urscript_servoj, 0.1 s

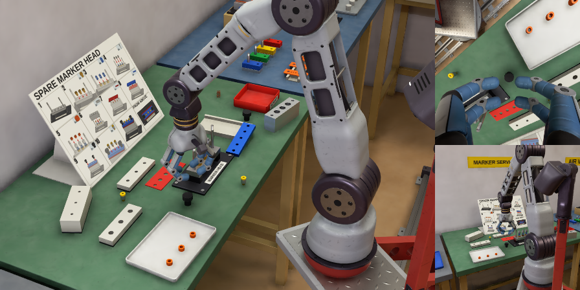R joints 51 12 127 -2 42 -56, 543 -314 107, -3 0 -100, 99 12 -3, 23, tips 18 -20 130, 18 19 130, -18 19 130, -18 -19 130. Torso joints 378. Base. Camera 1003 909 1078, -33 -76 -56, -91 41 0
servoj([0.8847, 0.2077, 2.2131, -0.0361, 0.7362, -0.9817])
rq_move(208)
set_thumb([0.018, -0.020, 0.130])
set_index([0.018, 0.019, 0.130])
set_middle([-0.018, 0.019, 0.130])
set_ring([-0.018, -0.019, 0.130])
set_torso([0.378])
set_base([0.000, 0.000, 0.0000])

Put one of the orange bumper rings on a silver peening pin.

servoj([0.7328, 0.2193, 2.2742, -0.0209, 0.6598, -0.9062])
rq_move(209)
set_index([0.018, 0.020, 0.130])
set_base([0.000, 0.000, 0.0001])
